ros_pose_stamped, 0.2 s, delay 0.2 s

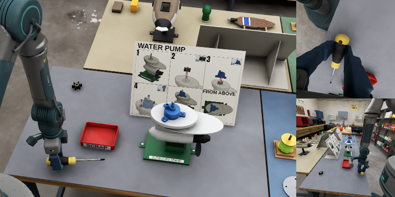R 374 36 39, 0 0 -100, 83 56 0, 32. Base. Camera -182 -582 1192, 61 30 -73, 47 -88 3
pose: {position: {x: 0.3743, y: 0.0357, z: 0.0393}, orientation: {x: -0.471, y: -0.882, z: 0.000, w: 0.000}}
gripper: {position: 0.0323}
base: {forward: 0.0000, left: 0.0000, turn_left: 0.000}

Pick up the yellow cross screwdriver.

pose: {position: {x: 0.3750, y: 0.0267, z: 0.0790}, orientation: {x: -0.487, y: -0.873, z: 0.003, w: 0.018}}
gripper: {position: 0.0000}
base: {forward: -0.0001, left: 0.0002, turn_left: 0.000}
